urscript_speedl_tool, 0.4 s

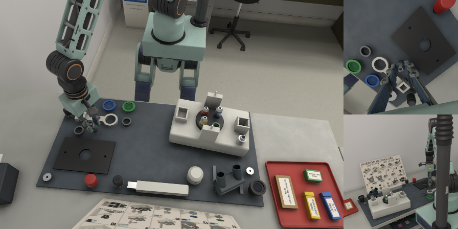R -249 693 417, 0 100 0, -55 0 -84, 23. Base. Camera 767, 4 83 56, 100 -5 0

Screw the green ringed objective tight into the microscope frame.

speedl(in_tool([0.163, -0.102, -0.120, -0.01, 0.00, -0.43]), a=5)
rq_move(221)
set_base([0.000, 0.000, 0.000])
